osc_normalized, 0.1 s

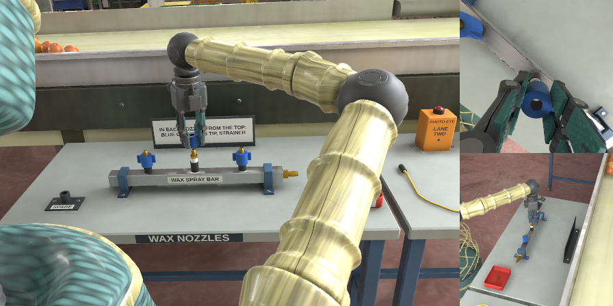R 794 42 154, 0 2 -100, 58 -81 -1, 28. Camera -160 -287 623, 86 21 -46, 21 -98 -5

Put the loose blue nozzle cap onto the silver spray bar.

[-0.004, 0.001, -0.003, 0.000, 0.000, 0.000, 1.00]
